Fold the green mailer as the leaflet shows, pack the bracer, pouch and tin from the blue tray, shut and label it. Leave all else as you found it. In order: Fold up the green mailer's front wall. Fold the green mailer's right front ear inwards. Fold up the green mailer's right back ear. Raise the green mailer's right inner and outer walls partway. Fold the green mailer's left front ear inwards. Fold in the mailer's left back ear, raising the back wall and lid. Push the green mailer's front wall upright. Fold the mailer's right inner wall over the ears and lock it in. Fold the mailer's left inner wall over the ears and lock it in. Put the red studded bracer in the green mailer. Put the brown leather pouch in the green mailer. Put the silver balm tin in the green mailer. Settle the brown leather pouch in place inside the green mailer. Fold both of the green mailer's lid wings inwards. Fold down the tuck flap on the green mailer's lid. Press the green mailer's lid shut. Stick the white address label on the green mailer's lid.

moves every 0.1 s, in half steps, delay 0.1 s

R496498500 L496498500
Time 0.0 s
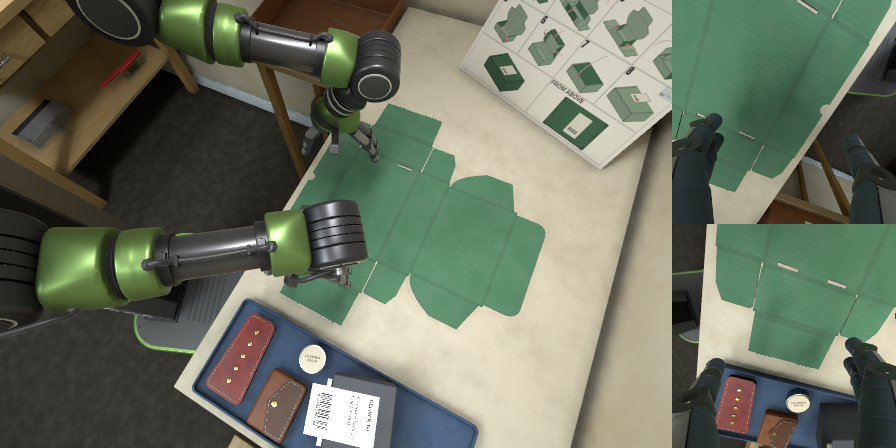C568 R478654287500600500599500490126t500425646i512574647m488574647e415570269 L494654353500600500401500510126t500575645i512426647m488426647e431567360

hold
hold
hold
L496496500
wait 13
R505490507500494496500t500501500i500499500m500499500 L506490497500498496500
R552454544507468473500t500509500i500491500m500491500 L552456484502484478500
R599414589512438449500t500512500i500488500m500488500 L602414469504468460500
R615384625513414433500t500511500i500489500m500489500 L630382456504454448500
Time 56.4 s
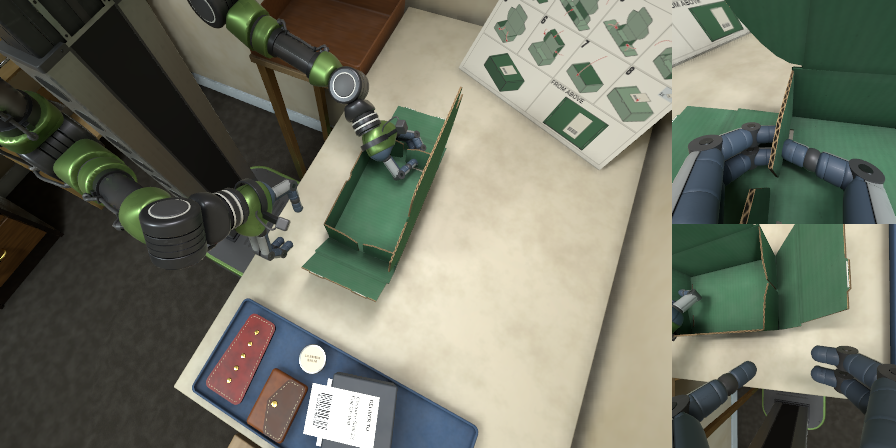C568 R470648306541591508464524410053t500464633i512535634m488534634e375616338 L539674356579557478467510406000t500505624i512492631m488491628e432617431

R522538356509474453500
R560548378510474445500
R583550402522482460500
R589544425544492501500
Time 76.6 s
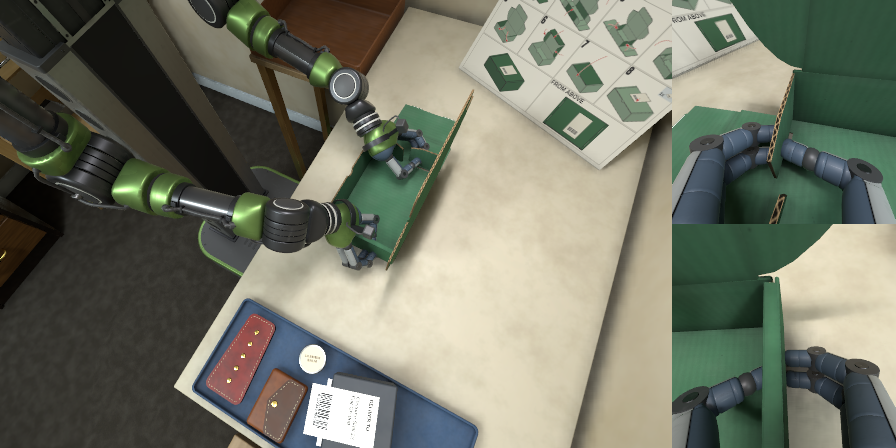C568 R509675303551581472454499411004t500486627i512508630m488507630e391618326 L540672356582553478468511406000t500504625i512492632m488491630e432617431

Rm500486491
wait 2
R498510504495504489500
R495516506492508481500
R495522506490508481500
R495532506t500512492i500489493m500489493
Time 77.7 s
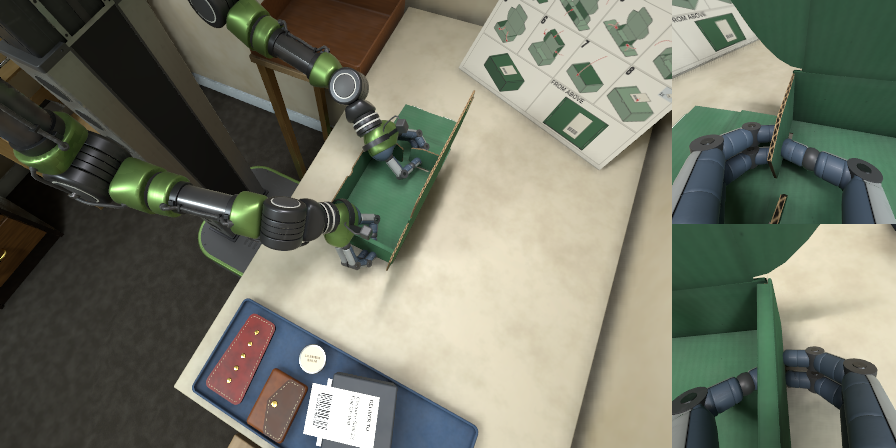C568 R509675303552580470450500413006t500484628i512507631m488507630e390617327 L540673356582553478468511406000t500504625i512492632m488491630e432617431

R495538508t500497500i500505500m500504500 L500498498497502492500
R495542508t500498499
R495546508t500498499m500502500
R495550508
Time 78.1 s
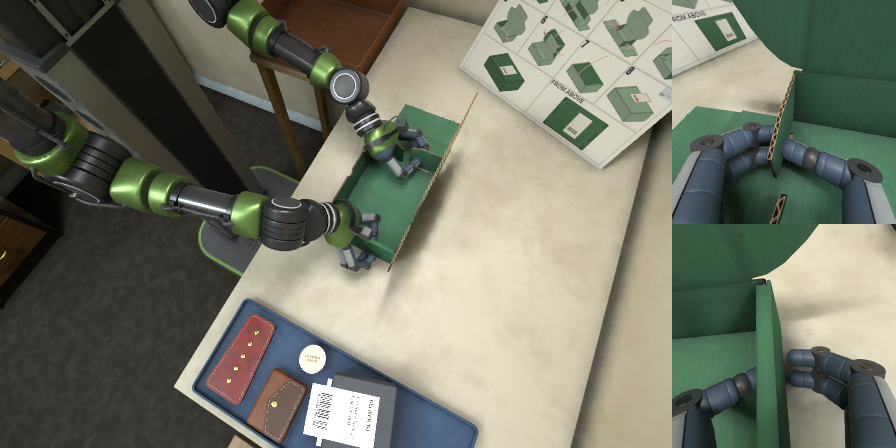C568 R510676302552580470450500413014t500481627i512512631m488511630e390618327 L540673356582553478468511406000t500504625i512492632m488491630e432617431

hold
R502502498500500500500 L502502498500500500500
hold
R508500497
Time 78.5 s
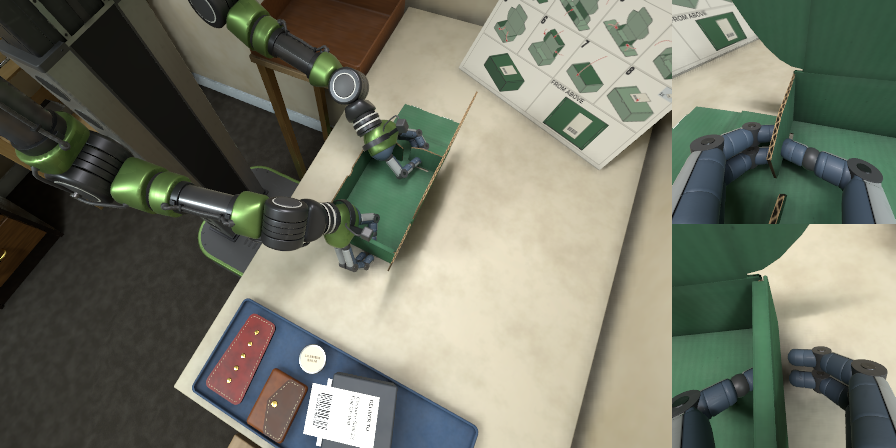C568 R509676302548583472450500413015t500479627i512512631m488512630e391618326 L540673356582554479468512406000t500504625i512492632m488491630e432617431

Rt500501500
hold
hold
R499500506493500493500t500502500
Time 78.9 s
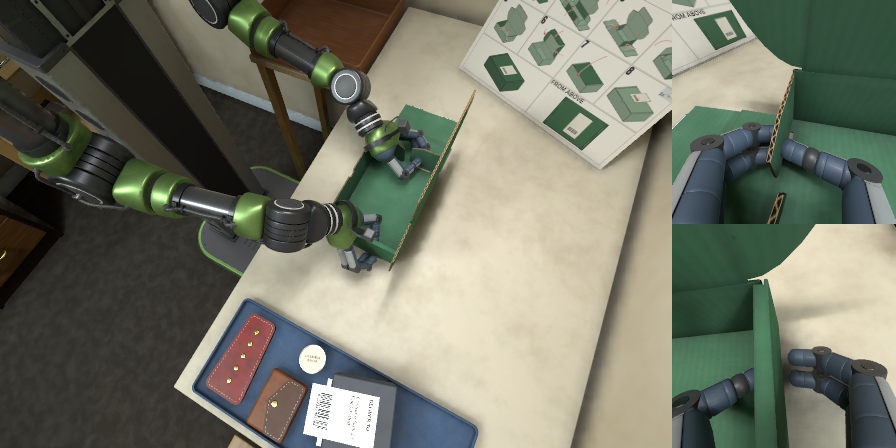C568 R510675302551581471450500413015t500480627i512512631m488512630e391618326 L541673356582554479468512406000t500504625i512492632m488491630e432617431

R503496512491500493500
R502496514489500493500
R501498512491500493500
R499506508493500491500t500500501i500504500m500505500
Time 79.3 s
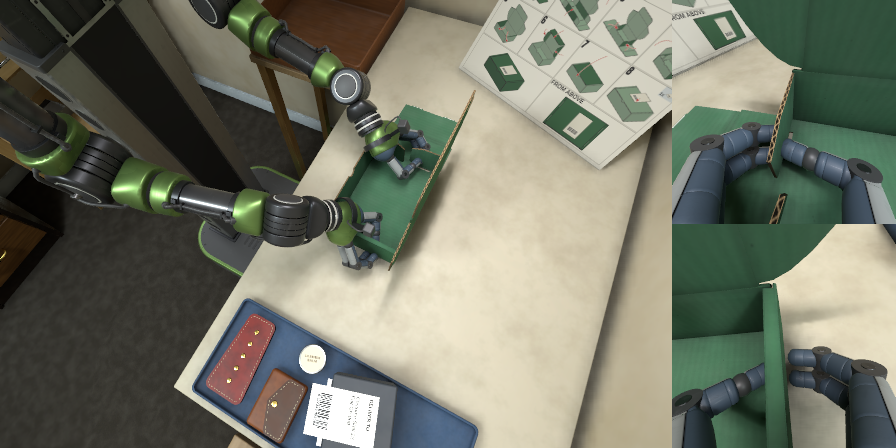C568 R511674303553579468451498413014t500481627i512512631m488512630e390618327 L541673356582554479468512406000t500504625i512492632m488491630e432617431

R497518506493500489500t500501502
R498526504493502491500i500504500
R496536504
R496542502
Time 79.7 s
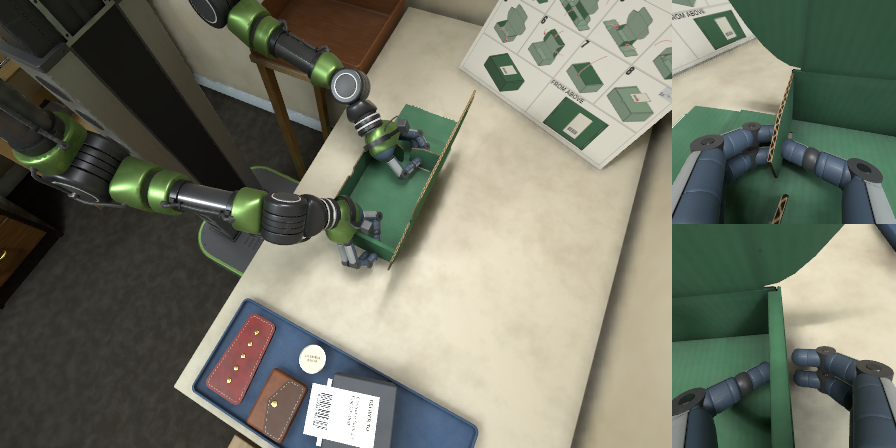C568 R511674303555577467451498413017t500482629i512516631m488516630e389617327 L541673356581554479468511406000t500504625i512492632m488491630e432617431

R496544502
R496546502
R498548500
hold
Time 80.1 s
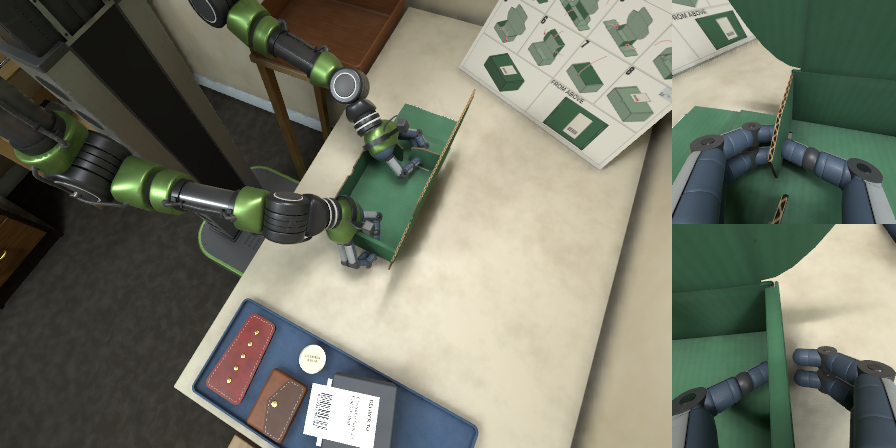C568 R511675304552579468450497413017t500482629i512517631m488517630e390617327 L540673356582554479468511406000t500504625i512492632m488491630e433617431

R500546500
hold
hold
R491514509492496481500t500495500i500505500m500505500 Lt500491494i500511492m500511494
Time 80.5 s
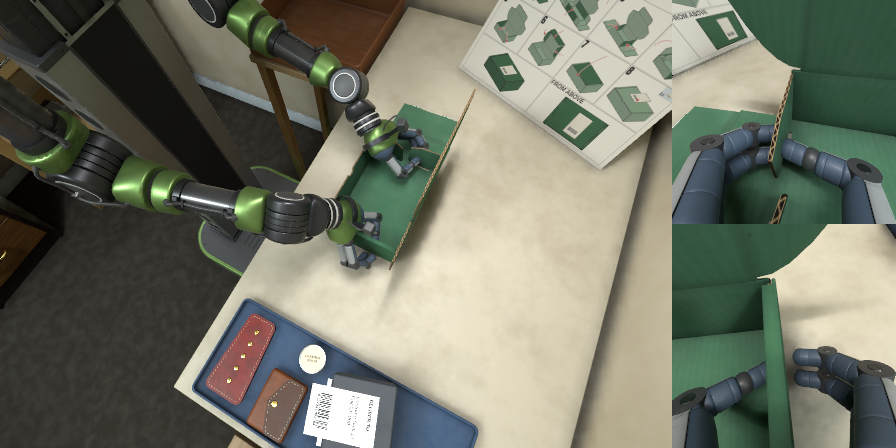C568 R510676303551580467450497414017t500482629i512517631m488517630e391617326 L540673356582554479468511406000t500504625i512492632m488491630e433617431

R482490516494492479500t500489500i500511500m500511500 Lt500497498i500504498m500503498
R482484516m500511500 Lt500501500i500499500m500499500
R487484513494496483500t500493500 L500498498500502500500t500502500i500498500m500498500
R493476507499498494500 L498492498506502515500t500504501i500496500m500498500
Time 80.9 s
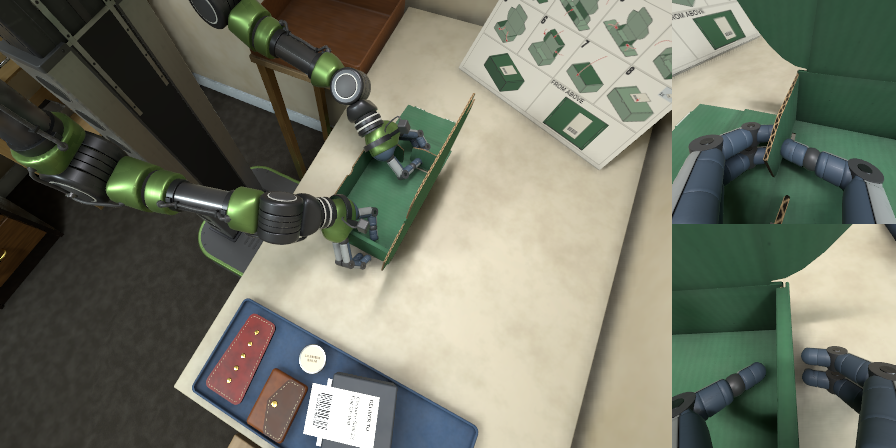C568 R509674305555578469452499412036t500473629i512526631m488526631e387618327 L541673356581554479468511406000t500505625i512491633m488489631e432617431

R498466504504500502500 L498488500512504534500t500505501i500495500m500497500
R500470502503500506500 L500482500519504548500t500517503i500487499m500487500
L502484504521502551500t500523503i500481498m500481500
L502488504516502536500t500519503m500485500
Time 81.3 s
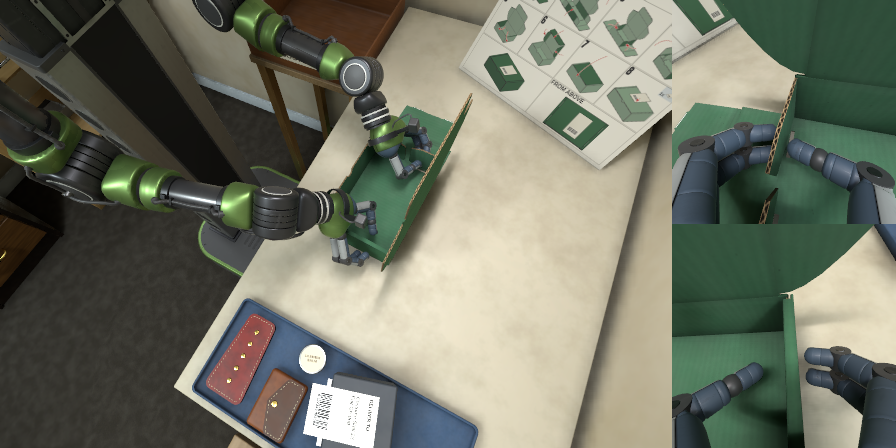C568 R508670306554579470452499412040t500471629i512528631m488528631e386618328 L540671355569570481463511408017t500516627i512482632m488482631e435617428

R498498500 L498494504510500519500i500490499
Lt500504501
Li500499500
Lt500501500
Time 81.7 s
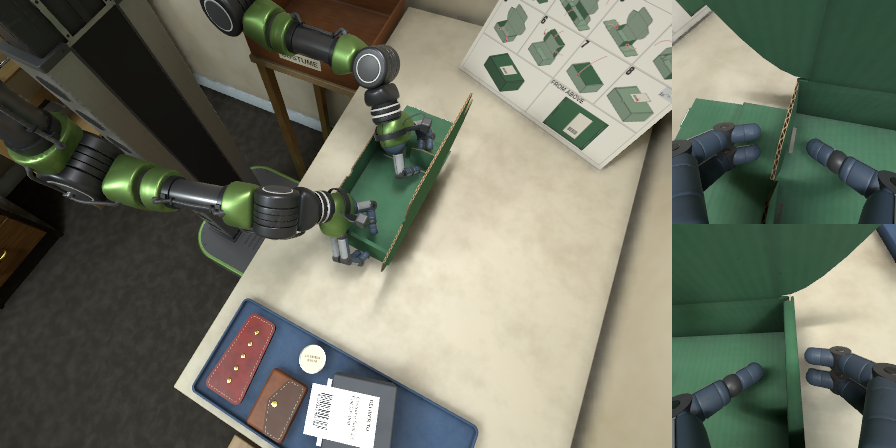C568 R508669306554579470452499412040t500471629i512528631m488528631e386618328 L540671356560579485461512409043t500530629i512470631m488470631e440618425

hold
hold
hold
L498498502
